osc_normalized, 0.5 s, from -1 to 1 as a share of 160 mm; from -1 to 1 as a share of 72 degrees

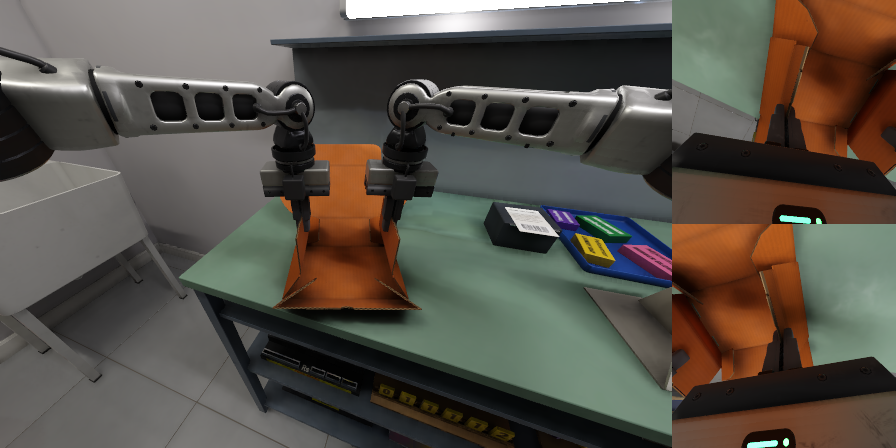R 490 -105 990, 0 3 -100, -1 -100 -3, 2. L 492 64 989, 0 -2 -100, -1 -100 2, 2. Base. Head 0 34. Camera 128 0 1239, 82 0 -57, 0 -100 0

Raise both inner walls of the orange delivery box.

[0.001, -0.171, 0.065, -0.010, 0.000, 0.001, 1.00, -0.001, 0.171, 0.064, 0.002, 0.000, -0.001, 1.00, 0.000, 0.000, 0.000, 0.000, 0.000]
